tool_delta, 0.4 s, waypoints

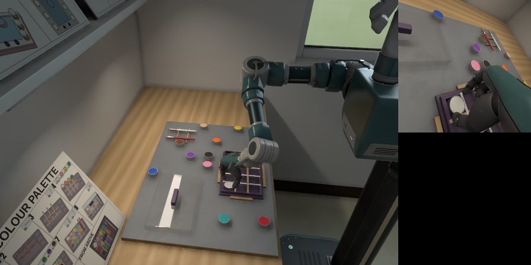R 113 737 763, -2 100 0, -61 -1 79, 24, tips 15 21 124, 15 74 126, 7 45 63, -10 42 56, -22 41 50. Base. Camera 798, 1 57 82, 100 -1 0

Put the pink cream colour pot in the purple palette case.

R494564478500500500505t500495500i500504500m500498511r500499506l501498508 B500500500
